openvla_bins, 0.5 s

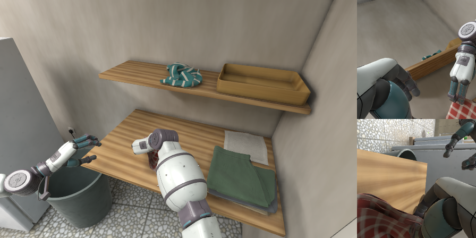R -162 134 865, 0 5 100, -98 19 -1, 1, tips 23 49 152, 30 70 154, 6 71 154. L -379 142 757, 56 4 82, -34 92 19, 49, tips 21 -23 153, 30 -93 154, 6 -93 154. Base. Camera 1504, 2 -82 -57

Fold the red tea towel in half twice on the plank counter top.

103 149 137 129 131 115 0 128 128 128 128 128 128 128 128 128 128 128 128 128 128 128 106 128 128 128 128 128 128 128 128 128 128 128 128
